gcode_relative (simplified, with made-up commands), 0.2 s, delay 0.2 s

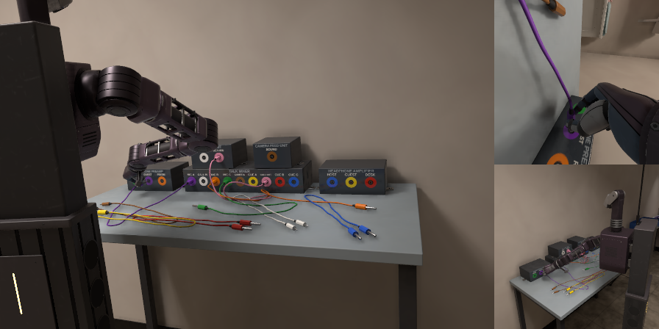R 563 12 46, 75 -18 -63, 24 97 1, 3, tips 14 28 104, 14 49 105, 5 38 52, -9 35 47, -18 35 42. Base. Camera -843 -547 363, 97 12 -19, 10 -99 -8

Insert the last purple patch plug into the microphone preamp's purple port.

G91 G1 X4.3 Y-1.1 Z-0.5 A0.0 B0.0 C0.0 S0.0
